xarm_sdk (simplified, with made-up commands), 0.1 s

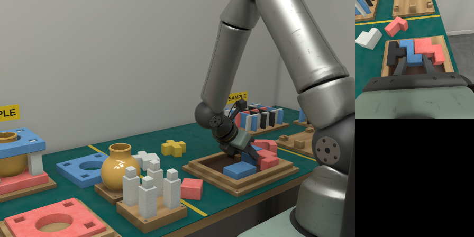R 416 -190 48, 0 -76 -65, -100 0 0, 42. Base. Camera -258 638 440, 75 -61 -27, -63 -78 2
arm.set_servo_cartesian([416.4, -190.2, 48.1, 179.8, -49.1, -90.1])
arm.set_gripper_position(324)
base.move(0.0, 0.0, 0.0)

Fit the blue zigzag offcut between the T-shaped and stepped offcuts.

arm.set_servo_cartesian([416.3, -190.2, 48.2, 179.8, -49.1, -89.6])
arm.set_gripper_position(471)
base.move(0.0, -0.2, 0.0)
